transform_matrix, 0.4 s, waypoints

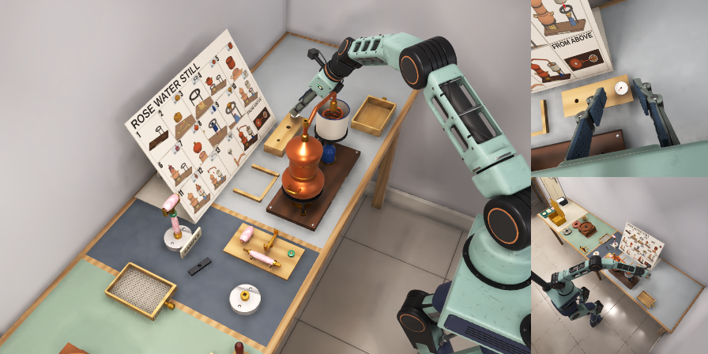R 681 -403 97, 53 -1 -85, -1 -100 0, 54. Base. Camera 154 780 1167, 33 -59 -74, -88 -47 -1
matrix: 0.846 -0.014 0.533 0.681 -0.012 -1.000 -0.007 -0.403 0.533 0.000 -0.846 0.097; gripper: 0.054
base: 0.000 0.000 0.000

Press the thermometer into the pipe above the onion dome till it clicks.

matrix: 0.849 -0.014 0.528 0.697 -0.010 -1.000 -0.011 -0.404 0.528 0.004 -0.849 0.058
